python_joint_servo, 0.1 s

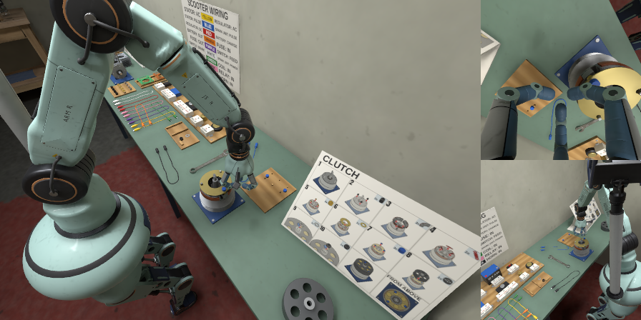R joints 23 23 118 6 34 -135, 380 -166 125, 0 1 -100, -30 96 1, 21, tips 0 -19 133, 16 10 133, -16 9 132. Torso joints 289. Base. Camera 109 -535 736, 41 55 -73, 79 -61 -2
arm.servo_j([0.402, 0.396, 2.055, 0.097, 0.588, -2.352])
arm.gripper.move(0.021)
arm.move_thumb(0.000, -0.019, 0.133)
arm.move_index(0.016, 0.010, 0.133)
arm.move_middle(-0.016, 0.009, 0.132)
torso.move(0.289)
base.move(0.000, 0.000, 0.000)

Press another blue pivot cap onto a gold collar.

arm.servo_j([0.399, 0.521, 1.871, 0.092, 0.645, -2.079])
arm.move_index(0.017, 0.009, 0.132)
